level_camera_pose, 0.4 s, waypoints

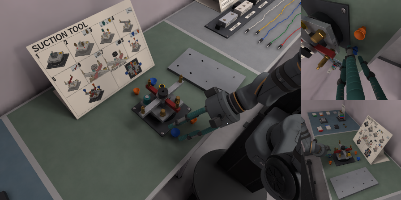R 99 625 318, -72 69 -5, 69 72 4, 52. Camera 675, 0 82 58, 100 0 0
R525656330428569495569572504052

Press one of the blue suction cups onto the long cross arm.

R522660329428569495569572504052
